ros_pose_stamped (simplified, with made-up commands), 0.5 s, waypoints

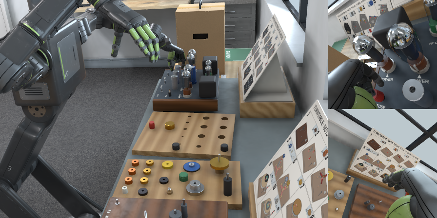R 423 -337 453, 0 0 -100, 97 -26 0, 96, tips 15 -12 123, 21 106 124, 4 106 125, -13 107 122, -28 104 102. L 406 579 95, 1 -1 -100, -81 -59 0, 27, tips 15 -18 124, 15 -77 125, 6 -43 75, -10 -40 66, -21 -39 60. Base. Camera 650 -1254 735, -16 89 -42, 99 14 -7
right_pose: {position: {x: 0.4226, y: -0.3366, z: 0.4528}, orientation: {x: -0.793, y: -0.609, z: 0.002, w: 0.000}}
right_gripper: {position: 0.0960}
right_thumb: {thumb_x: 0.0150, thumb_y: -0.0120, thumb_z: 0.1231}
right_index: {index_x: 0.0211, index_y: 0.1056, index_z: 0.1242}
right_middle: {middle_x: 0.0040, middle_y: 0.1063, middle_z: 0.1253}
right_ring: {ring_x: -0.0125, ring_y: 0.1067, ring_z: 0.1216}
right_little: {little_x: -0.0281, little_y: 0.1044, little_z: 0.1022}
left_pose: {position: {x: 0.4057, y: 0.5788, z: 0.0945}, orientation: {x: 0.892, y: -0.452, z: 0.004, w: 0.001}}
left_gripper: {position: 0.0273}
left_thumb: {thumb_x: 0.0148, thumb_y: -0.0178, thumb_z: 0.1239}
left_index: {index_x: 0.0147, index_y: -0.0770, index_z: 0.1254}
left_middle: {middle_x: 0.0061, middle_y: -0.0433, middle_z: 0.0745}
left_ring: {ring_x: -0.0098, ring_y: -0.0399, ring_z: 0.0661}
left_little: {little_x: -0.0215, little_y: -0.0388, little_z: 0.0596}
base: {forward: 0.0000, left: 0.0000, turn_left: 0.000}

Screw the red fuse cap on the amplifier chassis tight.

right_pose: {position: {x: 0.4219, y: -0.3363, z: 0.4530}, orientation: {x: -0.794, y: -0.608, z: 0.002, w: 0.001}}
left_pose: {position: {x: 0.4059, y: 0.6051, z: 0.0965}, orientation: {x: 0.905, y: -0.425, z: 0.004, w: 0.002}}
left_gripper: {position: 0.0269}
left_index: {index_x: 0.0147, index_y: -0.0766, index_z: 0.1254}
left_middle: {middle_x: 0.0060, middle_y: -0.0433, middle_z: 0.0746}
left_ring: {ring_x: -0.0098, ring_y: -0.0399, ring_z: 0.0662}
left_little: {little_x: -0.0213, little_y: -0.0389, little_z: 0.0597}
base: {forward: 0.0001, left: 0.0000, turn_left: -0.001}
